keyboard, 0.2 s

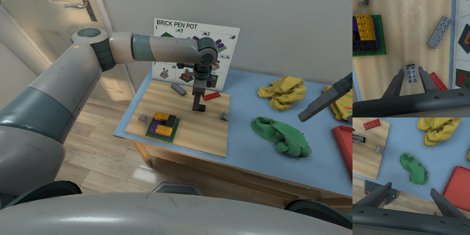R 438 329 214, 0 100 0, 100 0 -7, 128. L 96 515 422, 0 100 0, 19 0 98, 48. Camera 566, 0 84 55, 100 0 0

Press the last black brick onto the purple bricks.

-
